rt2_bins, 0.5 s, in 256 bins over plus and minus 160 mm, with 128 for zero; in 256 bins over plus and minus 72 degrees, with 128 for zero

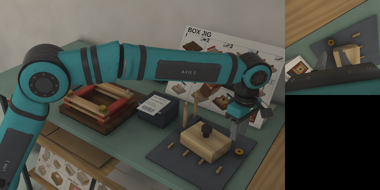R 564 -665 93, 0 1 -100, -92 39 0, 39. Base. Camera -252 -759 730, 74 40 -54, 47 -88 -1

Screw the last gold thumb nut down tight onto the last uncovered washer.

0 127 122 102 127 128 132 165 128 128 128
